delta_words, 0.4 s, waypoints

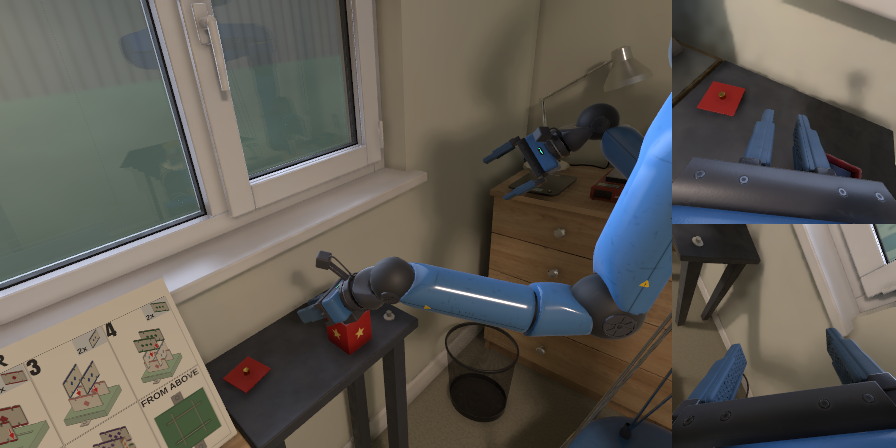R 365 331 885, -76 57 31, -28 -72 63, 94. L -104 480 625, -72 54 43, 52 0 86, 25. Base. Camera 593, -5 42 91, 99 11 0

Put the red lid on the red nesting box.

R right 0 L left 112 down 44 near 52 ccw 3 open 10 B500500500
